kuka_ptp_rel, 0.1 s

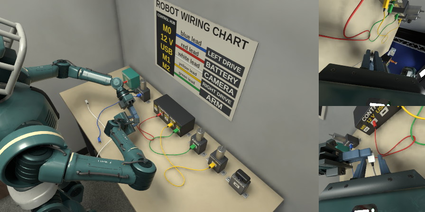R joints 64 32 -100 113 6 -55 -56, 477 -4 100, 69 40 -60, 0 -83 -56, 34. L joints 62 32 -82 79 119 -45 -159, 501 4 104, 0 -81 -58, 0 -58 81, 11. Torso joints 496. Base. Camera 130 -699 954, 43 57 -70, 80 -60 0

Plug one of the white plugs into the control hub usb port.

R: GRIP(0.7)
L: GRIP(0.0)
